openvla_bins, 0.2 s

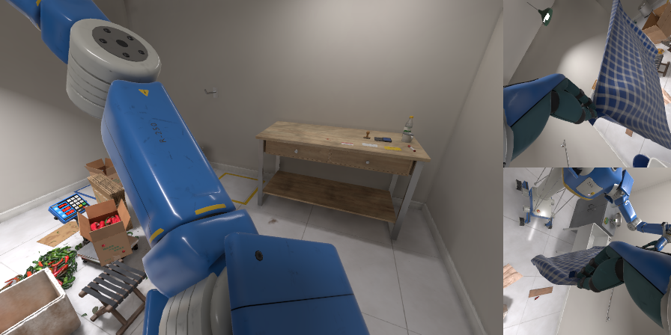R -478 -124 286, -58 72 38, 41 66 -63, 0, tips 13 36 126, 22 49 125, 4 51 126. L -502 123 -234, -34 84 42, 61 53 -58, 0, tips 16 -40 125, 21 -52 126, 5 -51 125. Base. Head -86 25. Camera 1546, 0 -91 -42

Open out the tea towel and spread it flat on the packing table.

128 128 128 128 128 128 0 128 128 128 128 128 128 128 128 128 128 128 128 128 128 128 0 128 128 128 128 128 128 128 128 128 144 105 105 128 128
